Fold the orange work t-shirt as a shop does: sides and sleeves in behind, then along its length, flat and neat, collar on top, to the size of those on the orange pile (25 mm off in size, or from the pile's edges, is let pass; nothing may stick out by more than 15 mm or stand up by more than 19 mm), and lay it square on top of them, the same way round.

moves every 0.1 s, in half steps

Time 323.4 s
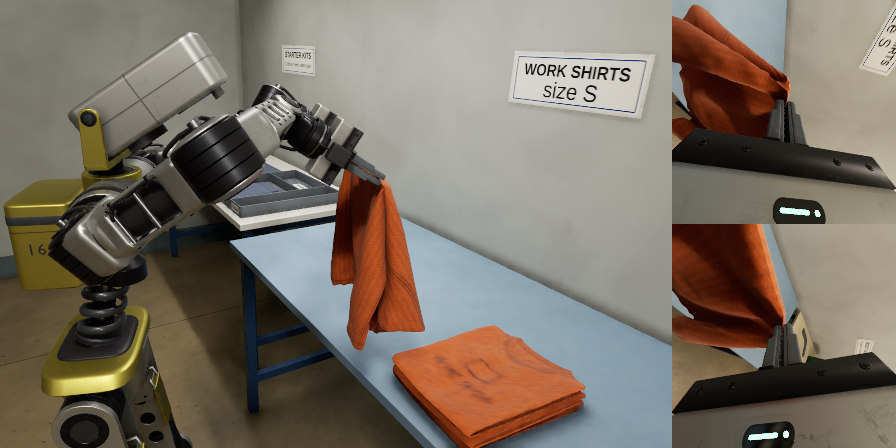C520 R521563473583553519552415513002e465536389 L508563525582553519552415512003e440560575

B500500565
B500500561
B500500555
B500500548
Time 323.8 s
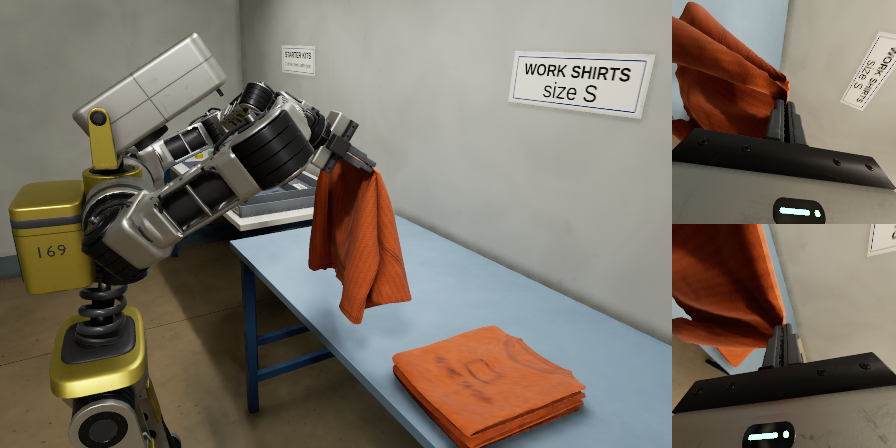C520 R518563497578553534548415522002e479536405 L496563547578553534549415522003e419560583

L501500498 B500500541
R501500498 B500500533
L501500498 B500500525
R501500498 B500500518
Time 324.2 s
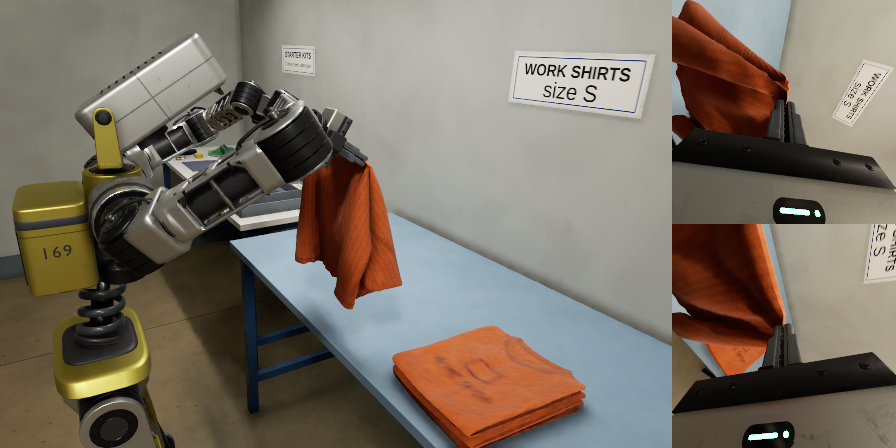C520 R515563510574553541546415526002e485536415 L489563556574553541547415526003e407560586

R502500496 L501500498 B500500510
hold
hold
hold
